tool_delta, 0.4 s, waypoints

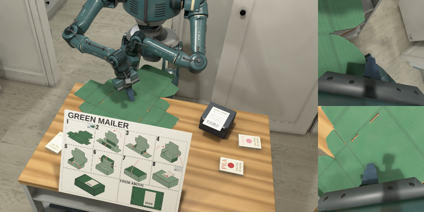R -71 998 1065, 28 95 -13, -81 16 -56, 0. L -137 1018 1296, -40 92 3, -57 -27 78, 0. Base. Camera 1895, 4 70 71, 100 -5 0

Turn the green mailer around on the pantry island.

R496503508500498500500 L424442460487462443501 B500500500
